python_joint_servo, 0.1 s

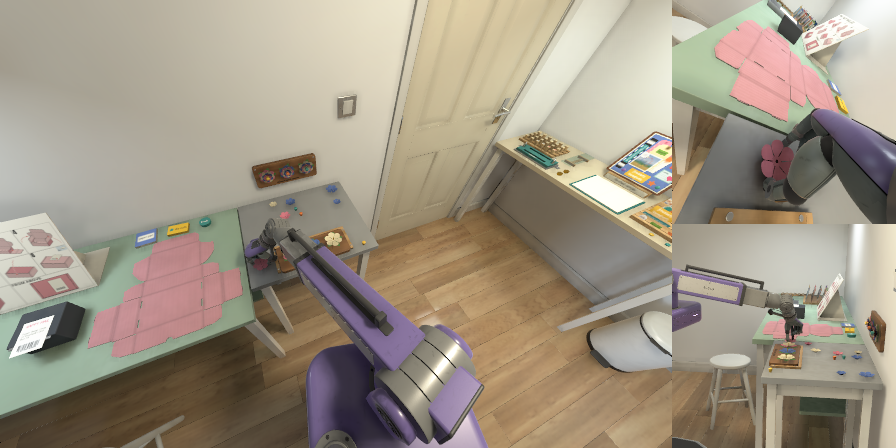R joints -31 78 84 34 -58 -66, 525 393 22, 0 -1 -100, 12 99 -1, 29, tips 15 12 122, 15 77 123, 6 36 85, -9 31 76, -18 32 69. Torso joints 641. Base. Camera 32 161 816, 63 -10 -77, -15 -99 0
arm.servo_j([-0.534, 1.361, 0.084, 0.590, -1.018, -1.150])
arm.gripper.move(0.029)
arm.move_thumb(0.015, 0.012, 0.122)
arm.move_index(0.015, 0.077, 0.123)
arm.move_middle(0.006, 0.036, 0.085)
arm.move_ring(-0.009, 0.031, 0.076)
arm.move_little(-0.018, 0.032, 0.069)
torso.move(0.641)
base.move(0.000, 0.000, 0.000)

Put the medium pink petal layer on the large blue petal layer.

arm.servo_j([-0.515, 1.412, 0.074, 0.582, -1.058, -1.122])
arm.gripper.move(0.028)
arm.move_thumb(0.015, 0.013, 0.122)
arm.move_index(0.015, 0.075, 0.123)
arm.move_middle(0.006, 0.035, 0.084)
arm.move_ring(-0.009, 0.031, 0.075)
